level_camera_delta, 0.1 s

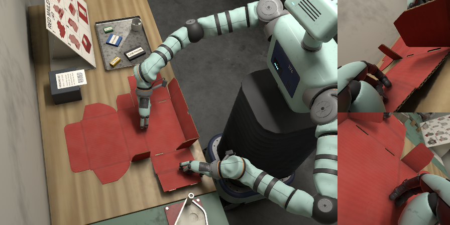R -21 1202 719, -1 100 0, -6 0 -100, 48, tips 11 8 104, 18 69 105, 4 68 105. L 145 1206 502, -37 93 5, 92 37 -13, 28, tips 13 -11 91, 13 -68 91, 5 -36 62. Base. Camera 1216, 5 85 53, 100 -6 0

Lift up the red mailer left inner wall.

R499516502501501500499t502502500i500501501m500500501 L492475508500503497499t500500500i500500500m500500500
